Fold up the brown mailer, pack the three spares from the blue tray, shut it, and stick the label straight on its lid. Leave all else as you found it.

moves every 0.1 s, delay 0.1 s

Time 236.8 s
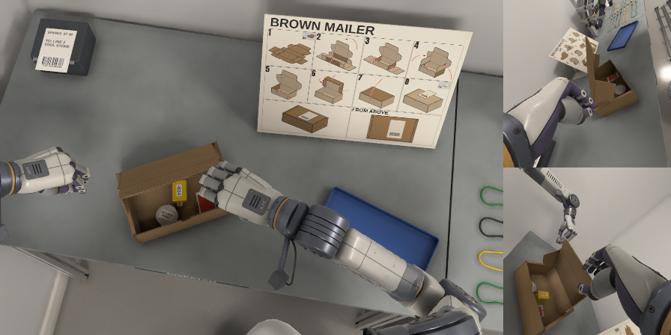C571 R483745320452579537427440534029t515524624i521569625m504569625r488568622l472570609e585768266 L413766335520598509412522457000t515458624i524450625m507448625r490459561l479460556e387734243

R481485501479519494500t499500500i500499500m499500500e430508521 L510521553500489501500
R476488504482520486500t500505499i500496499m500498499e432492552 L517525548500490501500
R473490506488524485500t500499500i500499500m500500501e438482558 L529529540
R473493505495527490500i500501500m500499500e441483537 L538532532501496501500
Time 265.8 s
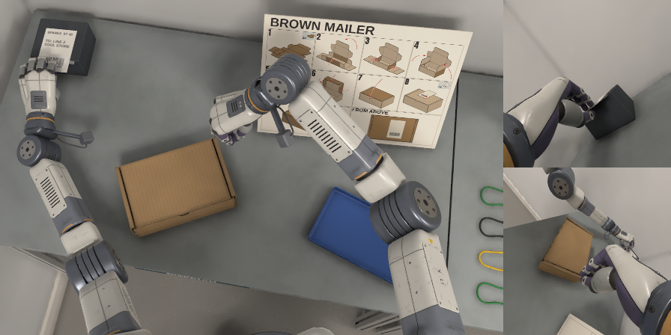C571 R489768356499600501401499483000t514541624i521551626m504550625r487551622l473553609e567745310 L381792412487552585494585447004t515463625i521443626m504445627r487444622l472442609e423775289

Lt500494499r500504500
Lt500495498i500504499m500505498r500506500l501505500
Lt501489496i499508498m501508497
Lt502484494i499511497m501509496
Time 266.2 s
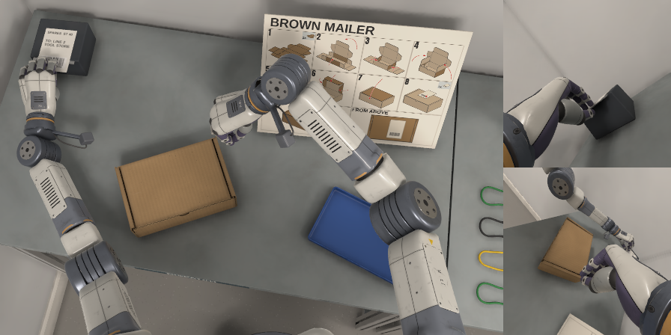C571 R489768356499600501401499483000t514541624i521551626m504550625r487551622l473553609e567745310 L381792412487552585493585447002t515461625i521443625m504445627r487450622l472448609e423775289

Lt502483494m501509496r501503499l500501500
L500500498r501504498
L500496494t501486494i500509496
L501487487500500499500
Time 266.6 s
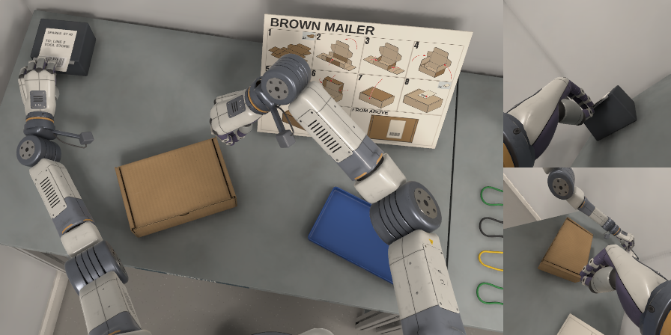C571 R489768357499600501401499483000t514541624i521551626m504550625r487551622l473553609e567745310 L381791411487551585493585447000t515459624i521445625m504447626r487450622l472450609e423776288

L502474479503500499500r501505498
L503461473506500499500m500505497e488519465
L504455472508500499500t501489496i499507498m500504498r500501500e487515466
L504464479507500499500t501491497i499506498r500498501e489510473
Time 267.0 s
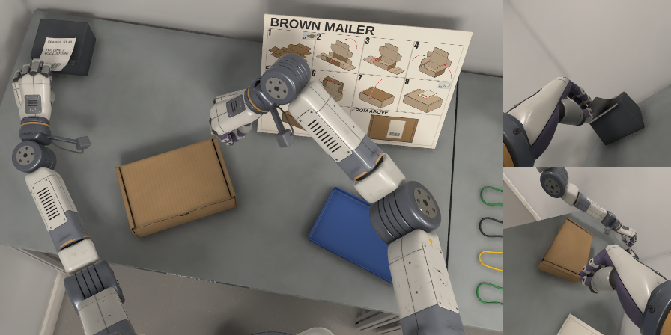C571 R489767356499600501401499483000t514541624i521551626m504550625r487551622l473553609e567745310 L382777402488546588495588453000t516458623i522446625m504448625r488455621l472450609e419783275

L503480489t501489496i499507497
Lt501487495i499508497r500499500
Lt501490496i499506498
hold
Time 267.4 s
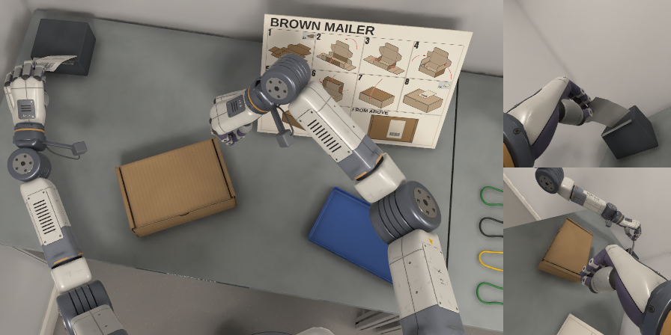C571 R489768357499600501401499483000t514541624i521551626m504550625r487551622l473553609e567745310 L383772399488543589495590456000t516458623i521446625m504448625r488453621l472450609e417784272

R498500500 L502500498r500501500
R489504502e494493502 L516496486501498501500t501489496i500507497l500501500
R478508504e487485504 L532492473501495502500
R472510505e482479505 L544487465502494502500e450488441
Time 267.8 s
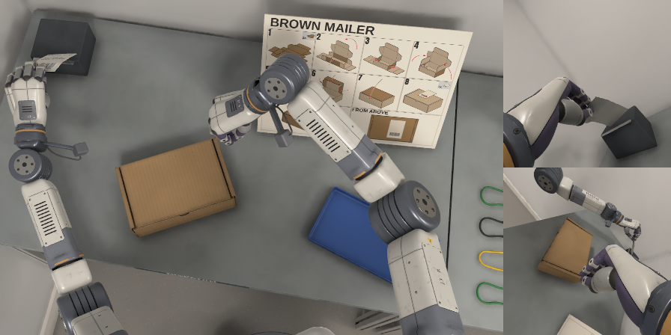C571 R485769358499600501402500483000t514541624i521551626m504550625r487551622l473553609e565742310 L388771394484543589495590456000t516458623i521447625m504449625r488454621l472450609e415786264

R472509505e480479504 L548486463502495502500t501487495i499507497m500505498e438469448
R482506504 L548490463501495501500i499508497e455471463
R492503502 L548493465500494501500
L548493466501494502500e500504479
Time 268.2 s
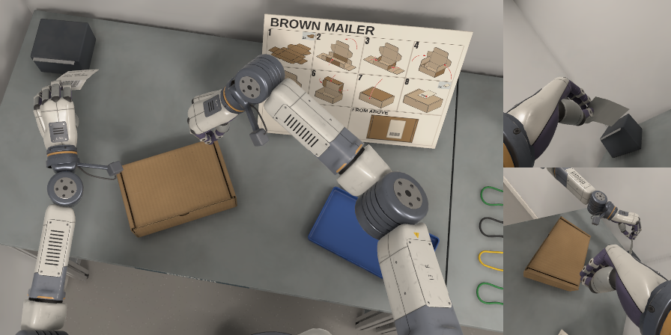C571 R477772359500600501401500483000t514541624i521551626m504550625r487551622l473553609e559737311 L407767379477541588497590457000t515458623i521447625m504449626r488454621l472451609e396777247

L547492465502494503500e512514482
L546494463502494503500e518519483
L545496463502494503500e521520485
R500500500 L545498465503494502500
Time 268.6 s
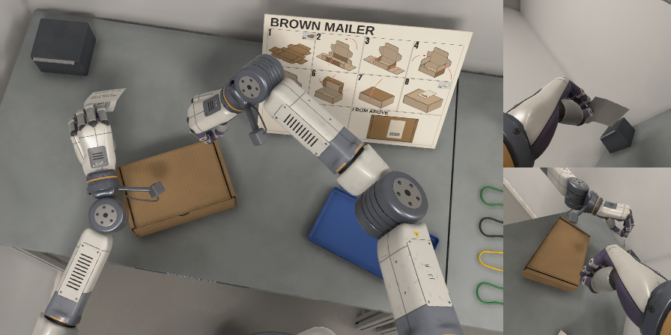C571 R477772359499600501401499483000t514541624i521551626m504550625r487551622l473553609e559737311 L423764366469538587497591459000t515458623i521447625m504449626r488454621l472451609e402783239

L546499466503494502500
L547500465503494503500
L547501464503493503500
L547502464503493503500
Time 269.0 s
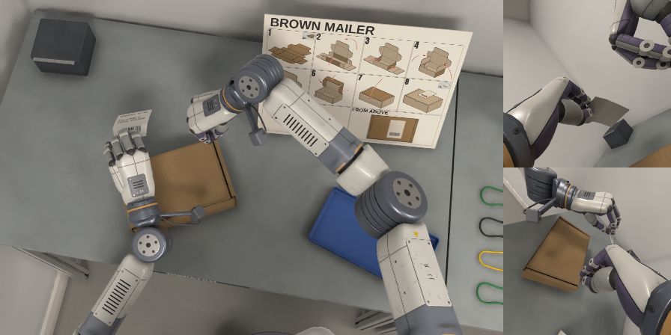C571 R477772359499600501401499483000t514541624i521551626m504550625r487551622l473553609e559737311 L441764352461534586497593462000t515458623i521447625m504449626r488454621l472451609e415792234

L547503465503494503500
L543507469503495503500
L537512476503495503500
L523520489
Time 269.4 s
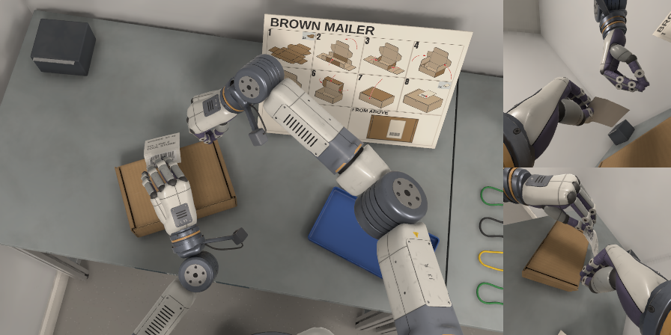C571 R477772359499600501401500483000t514541624i521551626m504550625r487551622l473553609e559737311 L460766337451528583497594466000t515458623i521447625m504449626r488454621l472451609e429798227

L508524502
L499518506
L498508504
hold
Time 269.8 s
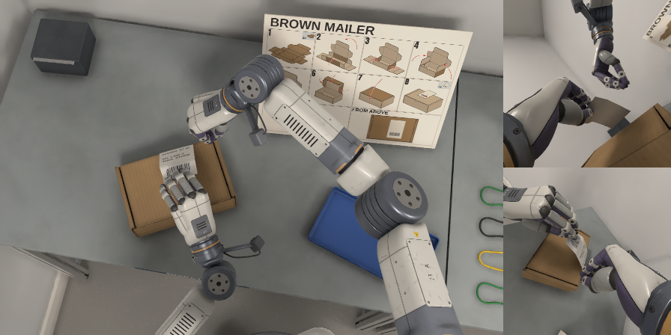C571 R477772359499600501401500483000t514541624i521551626m504550625r487551622l473553609e559737311 L462772337450527583496594467000t515458623i521447625m504449626r488454621l472451609e431799227

hold
hold
hold
hold
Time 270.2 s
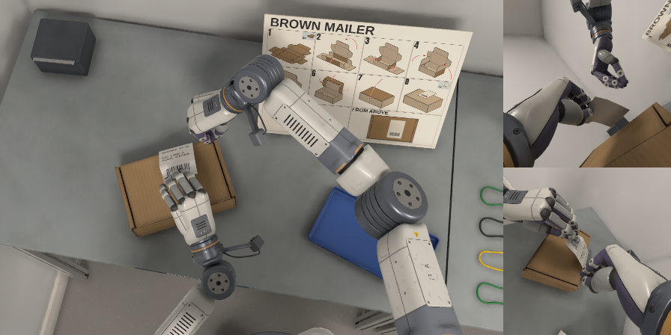C571 R477772359499600501401499483000t514541624i521551626m504550625r487551622l473553609e559737311 L462773337451527583496594467000t515458623i521447625m504449626r488454621l472451609e431798227

R499499500
Lt500487495i500509496
hold
hold
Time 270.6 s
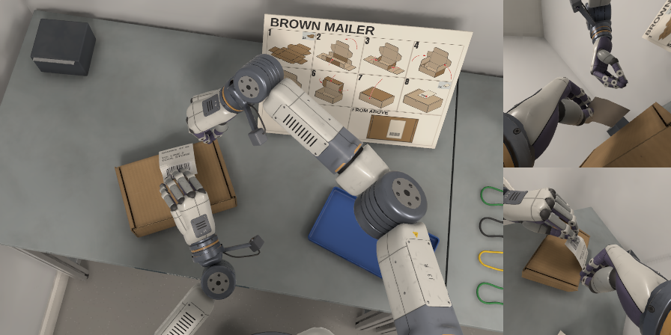C571 R477772359499600501401500483000t514541624i521551626m504550625r487551622l473553609e559737311 L462773337451527583496594467000t515458623i522447625m504449626r488454621l472451609e431798227

L502505499500497500500
L504511498500494500500
L505514496499495500500
L504513495498497499500
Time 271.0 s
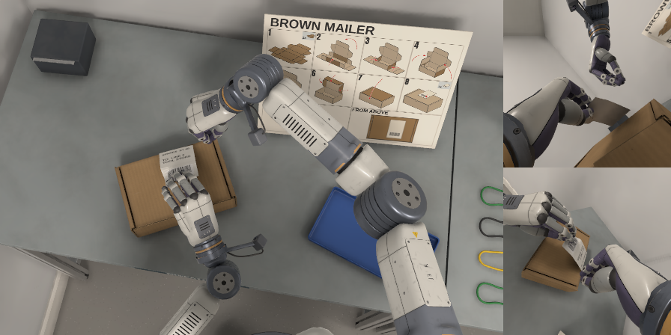C571 R477772359499600501401499483000t514541624i521551626m504550625r487551622l473553609e559737311 L463777336446528579498594466000t515458623i522447625m504449626r488454621l472451609e435800227

L503513494496498498500
L502513494495499498500
L502513494494499498500
L502512494493499498500
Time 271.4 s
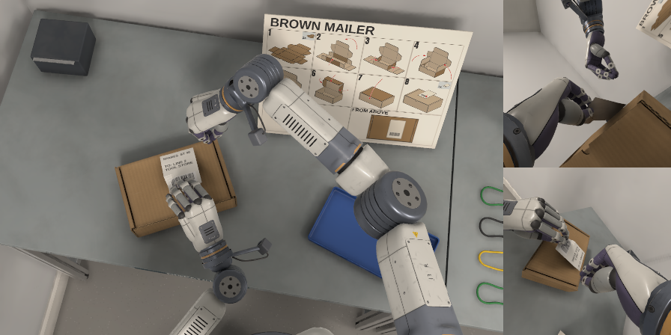C571 R477772359499600501401500483000t514541624i521551626m504550625r487551622l473553609e559737311 L464781334445533577501592461000t515458623i522447625m504449626r488454621l472451609e437800224

L502512494492499497500
L502511495492499497500
L501507497
hold
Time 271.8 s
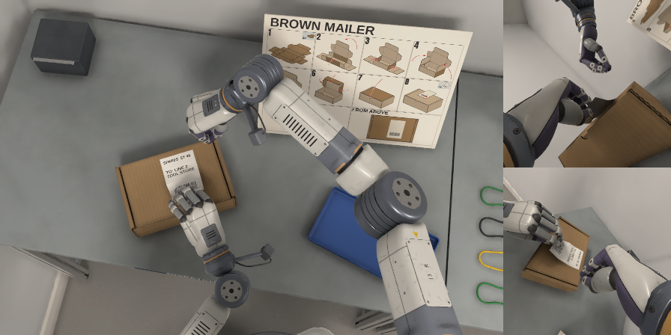C571 R477772359499600501401499483000t514541624i521551626m504550625r487551622l473553609e559737311 L465786332446542572504588452000t515458623i522447625m504449626r488454621l472451609e440800220

L500501500
hold
hold
R484508494e492493501 Lt500488496m501506497r500502499
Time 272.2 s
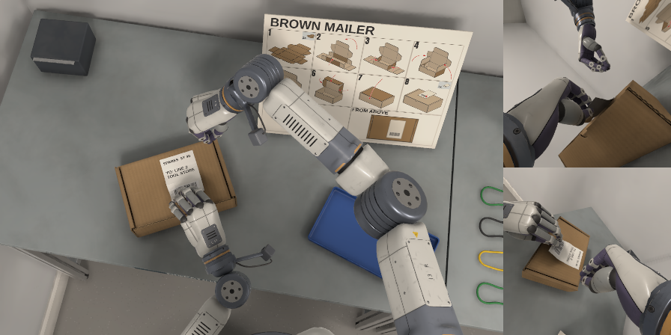C571 R477772359499600501401499483000t514541624i521551626m504550625r487551622l473553609e559737311 L465786332446542572504588452000t515458623i522447625m504449626r488454621l472451609e440800220

R468516488e483488500
R458521484e475488498
R460522486e473489496
R470527489e476494496
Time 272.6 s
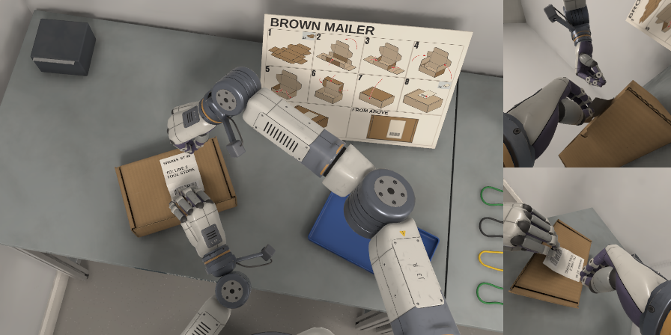C571 R463779354500600501402500483000t514541624i521551626m504550625r487551622l473553609e550732311 L465786332446542572504588452000t515458624i522447625m504449626r487454621l472451609e440800220

R483530494501500500500e483503496
R494525498e491509497
R499515500e497507498
R501508501
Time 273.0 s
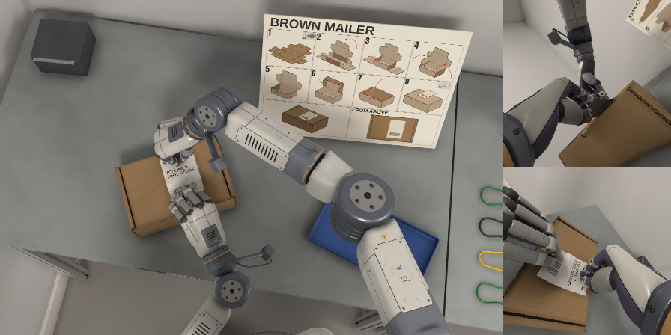C571 R458788352500600502401500483000t514541624i521551626m504550625r487551622l473553609e546734309 L465786332446542572504588452000t515459624i522447625m504449626r487454621l472451609e440800220

R501506500
R501506500t502516494i499491496m501496498 Lt500487495m500505497r501500500
Rt504528487i498484492m501493496
R501500500t505529486i499484492m501493496
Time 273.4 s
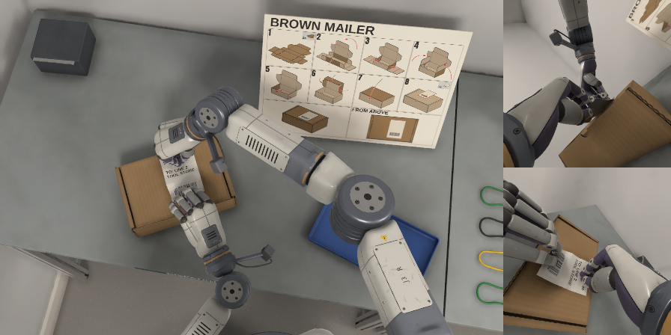C571 R458789352499600502401499483000t514544623i522550625m504549624r487551622l473553609e546734309 L465786332446542572504588452000t515458624i522447625m504449626r488454621l472451609e440800220

R501495497t505527486i497484492
R503494489t505526486m501492496
R505495482t506527485i498482491
R506501484t505527485i497482491
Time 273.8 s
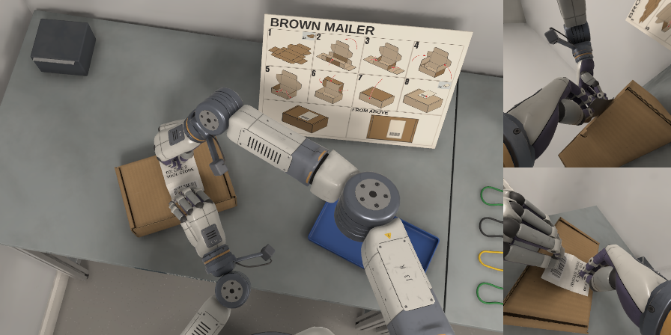C571 R459787348500600502402500483000t514547622i523550625m505550625r487551622l473553609e551734310 L465786332446542572504588452000t515458624i522447625m504449625r488454621l472451609e440800220

R505506491t505528484i496481491
R503510497t505525486i497482492
R503510499t503517491i498487495m499494497 Li499507497m501505498r500502499
Rt502508495i499493497m498497498
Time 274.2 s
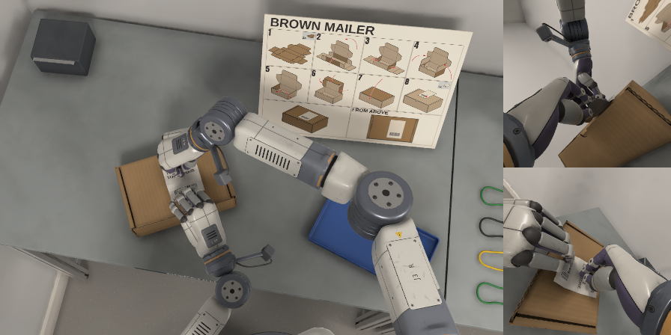C571 R461788346499600502401499483000t514546622i522550626m504550625r487551622l473553609e554735311 L465786332446543572504588452000t516459624i522448624m504449626r488452622l472451609e440800220

R502509500t501500499i500498499m498500500 L500499500500500500500
Rt500497500i501500500m499501501 Li499506498m500504498r501505497
Rt500498500m500501501
hold
